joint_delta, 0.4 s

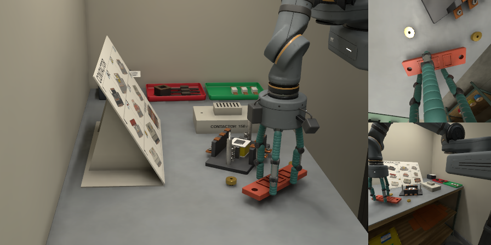R joints -24 -35 60 89 -9 36 71, 421 418 890, 0 0 -100, -36 -93 0, 71. Torso joints 876. Base. Camera 722 1446 1427, -9 -93 -36, -100 9 1

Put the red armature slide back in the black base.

R507500373537472605456492
